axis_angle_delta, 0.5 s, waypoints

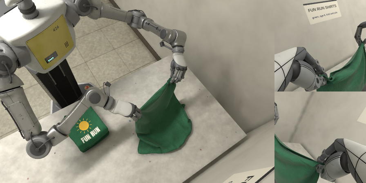R 629 -2 249, 37 25 -90, 89 19 42, 0, tips 20 56 129, 25 65 137, 5 58 134, -11 54 132. L 676 277 250, 17 -53 -83, -71 52 -47, 0, tips 17 -43 135, 26 -57 136, 5 -53 136, -12 -51 132. Base. Camera 817 -301 1165, -25 39 -89, 81 58 3

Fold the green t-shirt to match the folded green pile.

right position: -1.2 0.3 -1.1; rotation: -0.68 0.27 0.69 1.3; thumb: 0.2 2.5 -1.5; index: -0.4 -2.9 -1.3; middle: 0.0 -0.9 -0.5
left position: -1.2 0.2 -1.1; rotation: 0.73 0.31 -0.61 1.0; thumb: 0.6 -4.1 -2.4; index: -0.6 2.5 -1.2; middle: 0.0 1.4 -0.8; ring: 0.0 0.0 0.0
